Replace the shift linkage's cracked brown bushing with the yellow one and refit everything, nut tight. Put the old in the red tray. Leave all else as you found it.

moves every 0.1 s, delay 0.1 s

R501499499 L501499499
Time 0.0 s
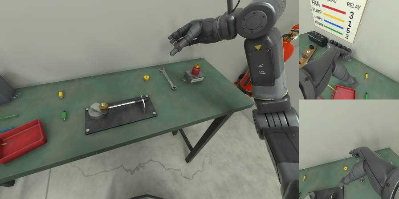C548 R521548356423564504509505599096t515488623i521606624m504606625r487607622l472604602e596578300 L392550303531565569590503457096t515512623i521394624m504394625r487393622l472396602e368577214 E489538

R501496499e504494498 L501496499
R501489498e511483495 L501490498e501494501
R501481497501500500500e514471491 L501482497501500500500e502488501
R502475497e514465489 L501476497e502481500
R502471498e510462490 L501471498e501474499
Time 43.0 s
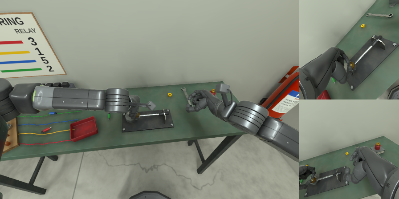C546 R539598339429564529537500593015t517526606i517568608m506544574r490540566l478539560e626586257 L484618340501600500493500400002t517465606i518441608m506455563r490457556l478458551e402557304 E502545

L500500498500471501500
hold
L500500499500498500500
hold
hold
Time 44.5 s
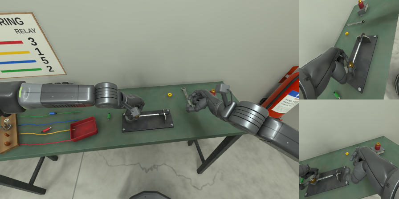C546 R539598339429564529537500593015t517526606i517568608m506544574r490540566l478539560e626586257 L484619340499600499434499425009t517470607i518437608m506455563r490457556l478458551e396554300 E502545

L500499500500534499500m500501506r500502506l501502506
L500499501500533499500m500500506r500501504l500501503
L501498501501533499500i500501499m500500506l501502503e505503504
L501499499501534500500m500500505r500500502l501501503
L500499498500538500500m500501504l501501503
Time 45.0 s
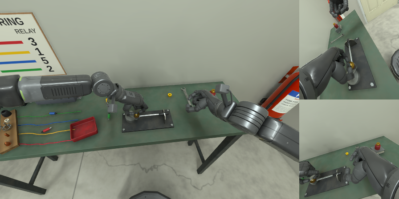C546 R539598339429564529537500593015t517526606i517568608m506544574r490540566l478539560e626586257 L485619341500600500403500475008t517470606i518436608m506456571r490459561l479461556e395551300 E502545

L501499498500543500500r500500502e520517513
L501499498500548500500r500500502l500500502
L502499498500551500500r500500502
L501500498500552500500e543508521
L500500498500552500500r500501501
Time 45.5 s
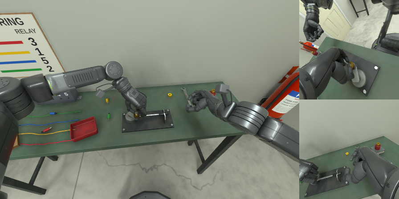C546 R539599339429564529537500593015t517526606i517568608m506544574r490540566l478539560e626586257 L485619340500600499415500553008t517470606i518437607m506457574r490459565l479461560e407559307 E502545

L500499498501551500500
L500499497500552500500e547498514
L499499498500539500500
L499499499500520501500
L498500499501505501500
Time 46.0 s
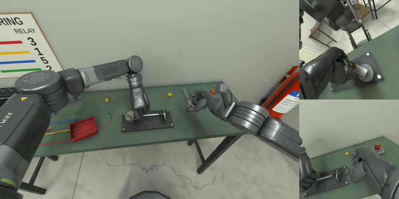C546 R538598339429564528537500593015t517526606i517568608m506544574r490540566l478539560e625586257 L486619340501600499478501598008t517470606i518437607m506457574r490460566l479461560e428559314 E502545

hold
L498499499
Lt500497500i500503500
L499499499500499500500t500495500i500504500
Li500504500
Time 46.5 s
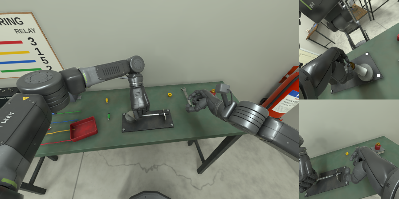C546 R538598339429564529537500593015t517526606i517568608m506544574r490540566l478539560e625586257 L486619340500600500479500598006t517469606i518438607m506457574r490460566l479461560e429559314 E502545

L499499499500498500500t500501500i500500499
L499499499500497500500t501495497i501505497m500500499r500500499l500500499
L499499499500495500500t502486492i503512493m500500497r500500497l501500497
L499499499500495500500t503478487i504518488
L499499498500493500500t502482489i502516490m500500497r500500497l501499497
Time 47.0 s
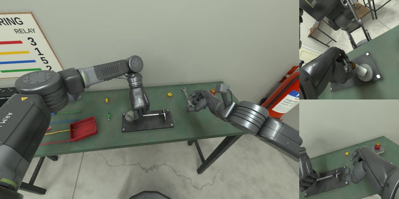C546 R538598339429564529537500593015t517526606i517568608m506544574r490540566l478539560e625586257 L486619340500600499474501597002t518466606i520442606m507457572r490460564l479461558e428559314 E502545

L498500498500487500500t502480487i502517488m500500497r500500497l501500497
L499500499500471500500t502479487i503518488m500500497e474499493
L498500499500456500500m500500497r500500497l500500498
L498499500501447500500m500500497r500499497l500500498
L498500500500445500500e451496479
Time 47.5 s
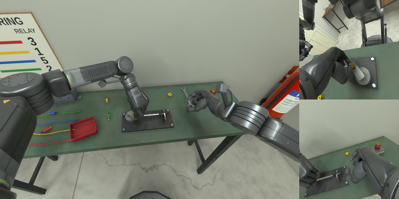C546 R538598339429564528537500593015t517526606i517568608m506544574r490540566l478539560e625586257 L485618340499600500432500574001t517465606i518442607m507457568r490460560l479461554e418559312 E502545

L498500500500445499500t503482488i504517489m500500497r500499498l500499498
L498500500500447499500i504516489e462485479
L499499499500453499500t502483489i503515490m500499498r499499499e472477483
L498500499500460500500t502484490r499499499l500499499
L499500499500464500500m500499499
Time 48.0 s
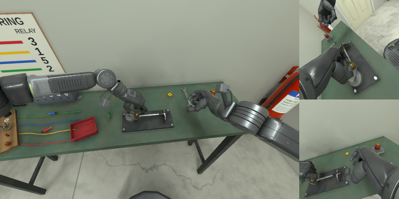C546 R539598339429564529537500593015t517526606i517568608m506544574r490540566l478539560e626586257 L485619341500600500400500493001t518465606i519442607m507456564r490459557l479460552e399553302 E502545

L499500498500466500500
L499500497500468500500i502514491m500499499r500498499l500499499e498486497
L499500497500469500500e495506497
L499500497500466500500e494528497
L499500497500459500500
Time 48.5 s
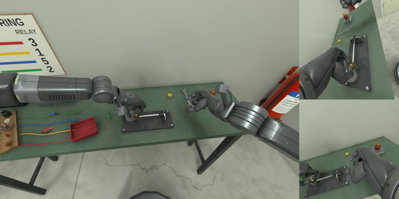C546 R539599339429564528537500593015t517526606i517568608m506544574r490540566l478539560e626586257 L484619341500600500421500439002t518465606i518442607m507455563r490457556l478458551e395546300 E502545

L499500498500453500500
L499500498501448500500
L499500498501446500500i504515490
L500500498500446500500e542511523
L500499498500453500500
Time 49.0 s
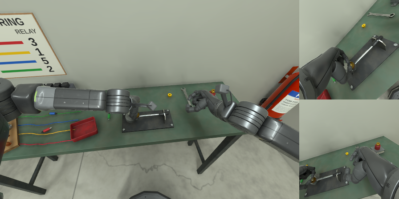C546 R539599339429564529537500593015t517526606i517568608m506544574r490540566l478539560e626586257 L484619341500600500495500400002t518465606i518441607m507455563r490457556l478458551e402557305 E502545

L500499498501473501500
hold
L500499499500499500500
hold
Lt501486492i503514491
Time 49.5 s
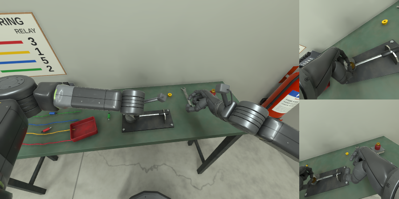C546 R539598339429564529537500593015t517526606i517568608m506544574r490540566l478539560e626586257 L484618340500600500528500404002t518465606i518441607m507455563r490457556l478458551e413559309 E502545

L500499499500502500500t500494497i501506497
L500500499500505500500t500501500i500499500
L500500499500515500500
L500499500500525500500t500502500i500498500
L499499501500537500500t500503501i499498500e470491485
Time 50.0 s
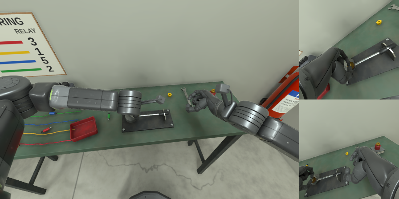C546 R538598339429564529537500593015t517526606i517568608m506544574r490540566l478539560e625586257 L484619340500600500514500401004t518466606i518440607m507455563r490457556l478458551e410559309 E502545

L499499500500546500500t500503500i500498500
L499499500500551499500e468487480
L500499500500552499500i500499500m500501503r500501502l500501501e474484483
L500499501501546499500m500501506r500504504l501503503e484482489
L500498501501538499500i500499501r500501505l500501504
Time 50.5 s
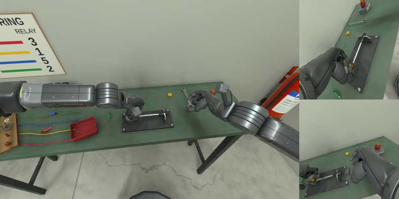C546 R539598339429564529537500593015t517526606i517568608m506544574r490540566l478539560e626586257 L485619340499600499437499423008t518469606i518438607m507456564r490457557l478459551e396554301 E502545

L500498501500533499500t500500501m500500506r500501503l501501503
L500499500500533499500m500500506r500499505l501500506
L500499500500534499500
L500499499500533499500e508508506
L501499499500537500500r500500502
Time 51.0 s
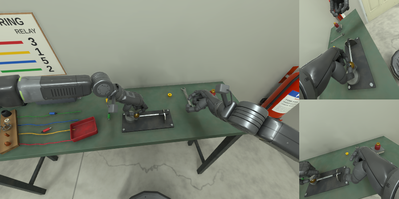C546 R539599339429564529537500593015t517526606i517568608m506544574r490540566l478539560e626586257 L485619341500600499404500473008t518470607i518437608m507456573r490459564l479461559e395551300 E502545

L501499499501542500500
L501500498500547500500r500501501
L501499498500550500500m500500501r500501501e534513519
L501499498500551500500
L501499498501551499500e543503519
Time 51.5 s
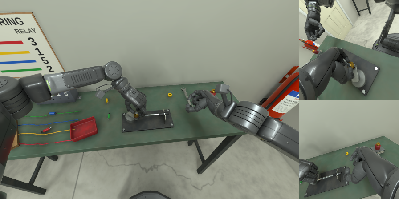C546 R539598339429565528537500593015t517526606i517568608m506544574r490540566l478539560e626586257 L485619340500600499413500549008t518470607i518437608m507456574r490460566l479460559e406558306 E502545

L500500497500552500500
L499499497501552500500
L499499497500543501500e539497510
L499499498500523501500
hold
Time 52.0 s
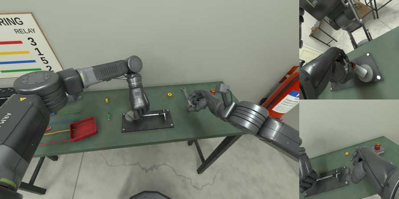C546 R538598339429564529537500593015t517526606i517568608m506544574r490540566l478539560e625586257 L486618340500600499477501597008t518470607i518437608m507456574r490460566l479460559e427559314 E502545

hold
L498499500501500500500
L499499500
Lt500497500i500502500
L500499499500499500500t499495500i500505500
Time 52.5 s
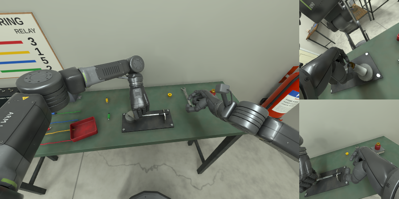C546 R538598339429564529537500593015t517526606i517568608m506544574r490540566l478539560e625586257 L485619340500600500480500598008t518470607i518437608m507456574r490460566l479460559e429559314 E502545

hold
L499499499500498500500t500499499i500501499
L499500498500497500500t501492495i501506496m500500498r500500498l500500499
L499500498500496500500t502484490i503513491m500500497r500500497l500500497
L499499498500495500500t503478486i504518487m500500497
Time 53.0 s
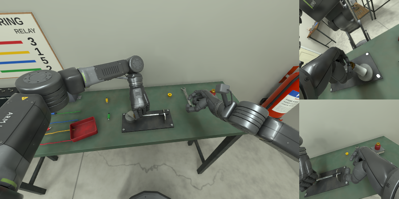C546 R539598339429564528537500593015t517526606i517568608m506544574r490540566l478539560e625586257 L485619340500600500476500597002t518466606i519442606m507456573r490460565l479460559e429559314 E502545

L499498498500493500500m500500497r500500497
L499498498500490500500t502477486i504520487m500500497r500500497l501499498
L499498499501475500500m500500497l501499498
L498498499501458500500t502478486i504519487m500500497r500500497l501499498e463499490
L498499500500448500500t502480487i504518488m500500497l500500498
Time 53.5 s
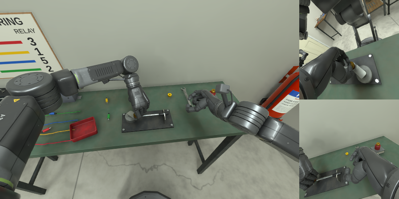C546 R538598339429564528537500593015t517526606i517568608m506544574r490540566l478539560e625586257 L485619340500600500450500587001t519465606i519442607m507456569r490460561l479460555e423560313 E502545

L498499500500445500500t501481488i503516489m500500497r500499497l500500498e453496481
L498499499500445500500t501483489i503515490m500500497l500500498
L498499499500446500500t501484490i503514491m500500497r500499498l500499498e462485480
L498499499500452500500t501485491i503514492e472476484
L498499498500459500500i502513492m500499498r500499499
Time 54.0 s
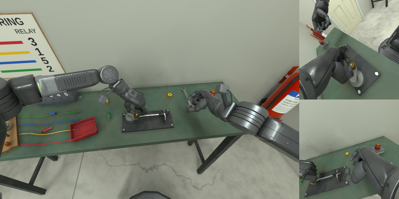C546 R539599339429564529537500593015t517526606i517568608m506544574r490540566l478539560e626586257 L485619341500600499401500511001t518465606i519442607m507456564r490459557l478459552e402557304 E502545

L498499499500462500500
L499499498500465500500t501486492r499499499e497471496
L499499498500468500500r499499499e498483497
L499499497500470500500e496503497
L499499497500466500500e494524497
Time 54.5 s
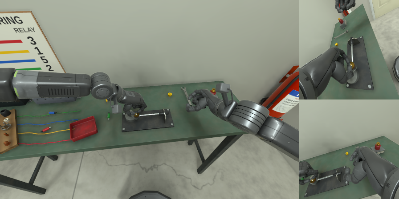C546 R539598339429564528537500593015t517526606i517568608m506544574r490540566l478539560e626586257 L485618341500600500413500450001t518465606i519442607m507455562r490458556l478458551e396544300 E502545

L499499497500460501500e500530501
L499499497500454500500
L499499498500449500500
L500499498500447500500e531513520
L500499498500446501500
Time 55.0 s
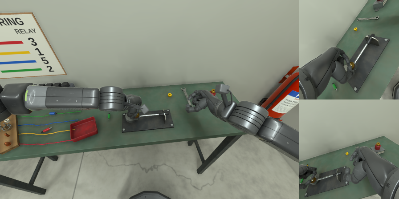C546 R539599339429564529537500593015t517526606i517568608m506544574r490540566l478539560e626586257 L484619341501600500473500404001t518465606i519442607m507455562r490457556l478458551e398556302 E502545

L500499498500450501500e541509521
L500499498500469501500
L500499498500488501500
hold
hold
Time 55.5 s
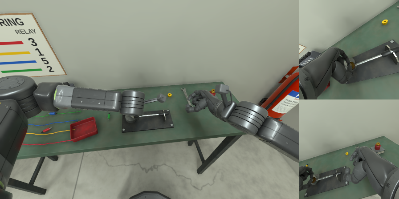C546 R538599339429564528537500593015t517526606i517568608m506544574r490540566l478539560e625586257 L484619340500600501529501404001t518465606i519442607m507455562r490457556l478458551e412560309 E502545

L500499499t501487493i502512493
L500499499500503500500t500494497i501506497
L500499499500507500500t500501500i500501500
L500499500500517499500i500499500
L500499500500528500500t500502500i500498500e475494489
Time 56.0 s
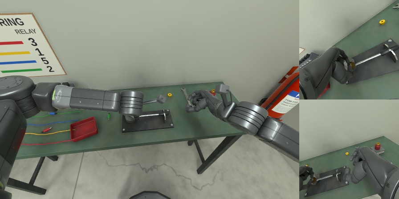C546 R539599339429564528537500593015t517526606i517568608m506544574r490540566l478539560e625586257 L484619340500600501522501402003t518466606i519441608m507455562r490457556l478458551e412559309 E502545

L499499500500539500500t500502501i500498500
L499499500500547500500t500503501i500497500e467489481
L499499500500550499500
L500499500500550499500t500502499e478482485
L500499501500544499500t500500499m500501505r500502503l500501503
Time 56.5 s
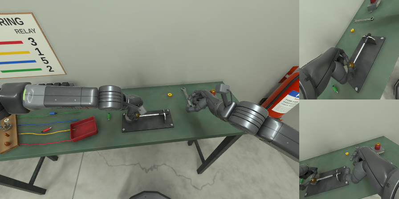C546 R539598339429564529537500593015t517526606i517568608m506544574r490540566l478539560e626586257 L484619340500600500448500414008t518469607i518437608m507455562r490457556l478458551e398555301 E502545

L500498501500537499500m500501506r500502506
L500499501500534499500i499500500m500500506r500502506l501503504
L500498501501533500500m500500506r500500503l501501504
L500499500501533500500m499500505r500500502l501501504e505503504
L501499499500534500500m499501504r500500502
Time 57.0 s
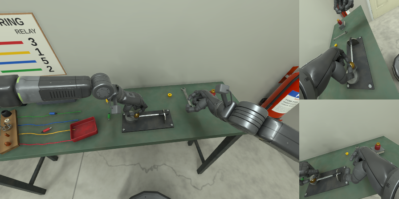C546 R539599339429564529537500593015t517526606i517568608m506544574r490540566l478539560e626586257 L485619341500600500407500463008t518469606i518437608m507456571r490460562l479461556e395550299 E502545

L501499499500538499500m500500502r500500502
L501500498500544500500m500500502r500500502l500500502e520519513
L501500498500547500500m500500501r500500502
L502499498500550500500
L501499497500552500500e541508520
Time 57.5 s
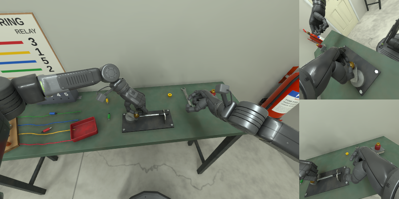C546 R539599339429564529537500593015t517526606i517568608m506544574r490540566l478539560e626586257 L485619341500600500407500536007t518469606i518437608m506457574r490460565l478461560e403557305 E502545

L500499497500552500500
L500499498500552500500e548499517
L500500498501552500500t499500500
L499499498501539500500
L499499498500519501500
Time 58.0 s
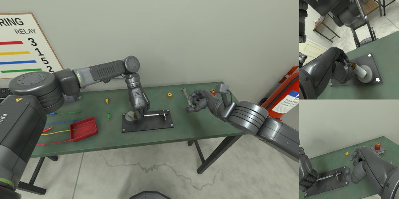C546 R538599339429564529537500593015t517526606i517568608m506544574r490540566l478539560e625586257 L486619340501600499471501596007t518469606i518437608m506457574r490460566l478461560e425559313 E502545

hold
hold
hold
Lt500496500i500503500
L499499499501499500500t501495500i501505500
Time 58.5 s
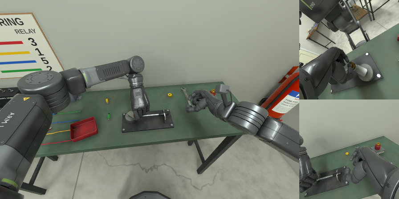C546 R538599339429564528537500593015t517526606i517568608m506544574r490540566l478539560e625586257 L486619340500600499479501598007t517469607i518437608m506457574r490460566l478461560e429559314 E502545

L499499499501498500500t501498500
L499499499500497500500t500498499i500502499l501500499
L499500499500496500500t501491494i501507495m500500498r500500498l501500498
L499499499500495500500t502482489i503514490m500500497r500500497l501500497
L499499498500493500500t503478486i504518487m500500497
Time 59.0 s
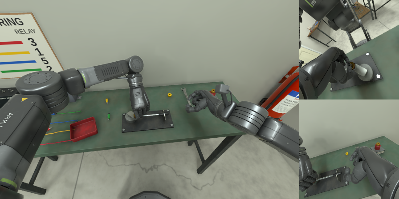C546 R538599339429564528537500593015t517526606i517568608m506544574r490540566l478539560e625586257 L486619340499600500474500597002t517466606i519442607m506457573r490460565l479461559e428559314 E502545

L499498498500489500500m500500497r500500497l501500497e490498498
L498498499500474500500t503477486i504520487m500500497r500500497
L498498499501459500500t503478486m500500497l501500498e463498490
L498498499501450500500t503479487i504519488m500500497r500500497l500500498
L498498499500449500500t502480487i503518488m500500497l500500498e454495481
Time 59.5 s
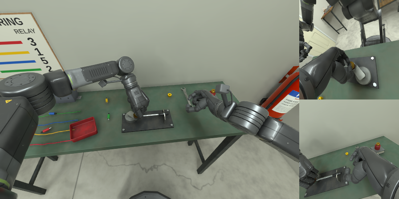C546 R538598339429564529537500593015t517526606i517568608m506544574r490540566l478539560e625586257 L485619340499600500436500576001t518465606i519442607m506456568r490460561l479461555e419559312 E502545

L498498499500448499500t502482488i503516489m500500497r500499497l500500498
L498498499500449500500t502483490i503515491m500500497l500499498
L498498498500452500500t502485491i503514491e470483483
L498498498500457500500i502513492m500499498r500499499e479473487
L499498498501461500500t502486492i503512492l500499499
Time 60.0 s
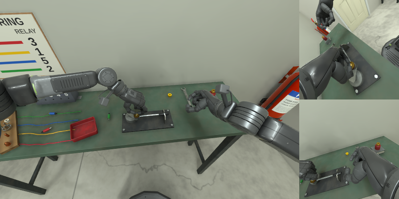C546 R539599339429564528537500593015t517526606i517568608m506544574r490540566l478539560e626586257 L485619341500600499400500499001t518465606i518442607m506456564r490459557l479460552e400555303 E502545

L499498498500465500500t501487493i502512493m500499499r500499499e494468494
L499498497500469499500r499499499l500499499e499478497
L500498497500470500500r499499499l500499499e496498497
L500499497500467500500e494521497
L500498498500464500500e497533499
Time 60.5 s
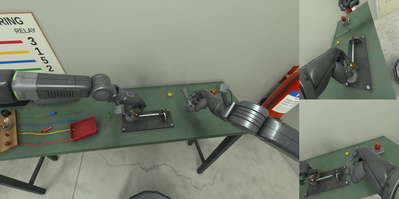C546 R539598339429564528537500593015t517526606i517568608m506544574r490540566l478539560e626586257 L484618341500600500417500444001t517464606i518442608m506455563r490458556l478458551e396544300 E502545

L499498498500459500500
L499498498500454500500t503489494r500499500
L500498498501450501500
L500498498501449501500
L500498498501458500500
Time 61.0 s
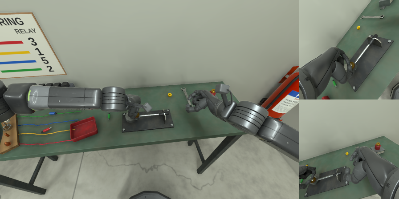C546 R539598339429564529537500593015t517526606i517568608m506544574r490540566l478539560e626586257 L484618340500600500481500402001t518464606i518442608m506455563r490457556l478458551e400556303 E502545

L500497499501476500500t501490495
hold
hold
L500499499
hold
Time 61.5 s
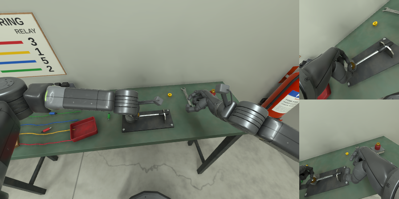C546 R539598339429564529537500593015t517526606i517568608m506544574r490540566l478539560e626586257 L484618340500600501511501401000t518464606i518442608m506455563r490457556l478458551e408559307 E502545

hold
L500499499t500491496i502510493
Lt500492496
L500497499
L500495499
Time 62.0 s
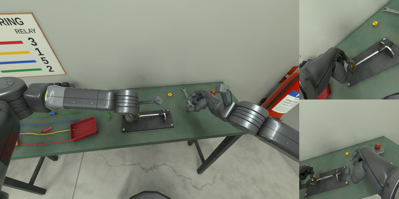C546 R539598339429564529537500593015t517526606i517568608m506544574r490540566l478539560e626586257 L484618341500600501511500401000t518464606i518442608m506455563r490457556l478458551e408559307 E502545

L500492499i502511492
L499490499500501500500
L498487501500508500500
L497486505500515500500e485487493
L495488509500519500500
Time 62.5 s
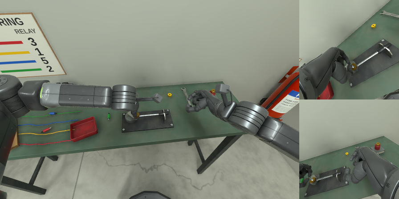C546 R538598339429564529537500593015t517526606i517568608m506544574r490540566l478539560e625586257 L484613341500600500503500400000t518464605i518442608m506455563r490457556l478458551e406557307 E502545

L493492512500519500500
L493495514500519500500
L493498515500519499500
L493499515500519499500
L492500515500519500500
